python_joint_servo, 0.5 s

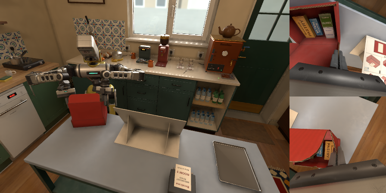R joints 99 39 -81 107 -99 87 52, 491 -117 191, 42 11 -90, 27 -96 1, 2. L joints 99 40 -80 108 -99 87 50, 490 120 195, 42 -12 -90, 29 96 2, 2. Torso joints 339. Base. Camera 1352 276 800, -83 14 -54, 14 99 3
right.servo_j([1.732, 0.688, -1.415, 1.874, -1.735, 1.516, 0.913])
right.gripper.move(0.002)
left.servo_j([1.723, 0.700, -1.389, 1.878, -1.733, 1.525, 0.875])
left.gripper.move(0.002)
torso.move(0.339)
base.move(0.000, 0.000, 0.000)

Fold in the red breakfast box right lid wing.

right.servo_j([1.687, 0.658, -1.586, 2.276, -2.312, 1.607, 1.637])
right.gripper.move(0.000)
left.servo_j([1.671, 0.657, -1.571, 2.281, -2.323, 1.631, 1.641])
left.gripper.move(0.000)
